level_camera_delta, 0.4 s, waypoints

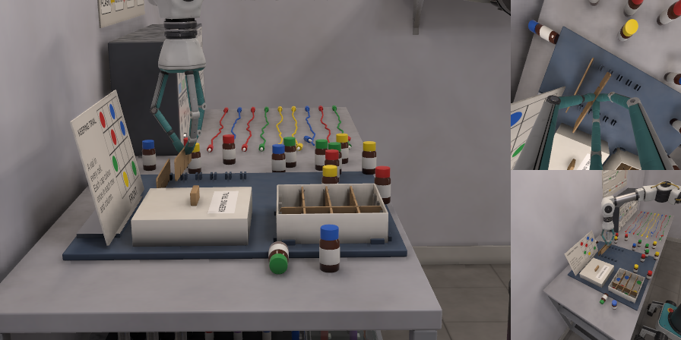R -137 314 1396, 0 100 0, 100 0 -7, 0, tips 0 -7 199, 3 3 199, -5 3 199. Base. Camera 403, -1 25 97, 100 2 0

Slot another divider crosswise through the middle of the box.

R579472425499556500522t500518493i478486488m521487489
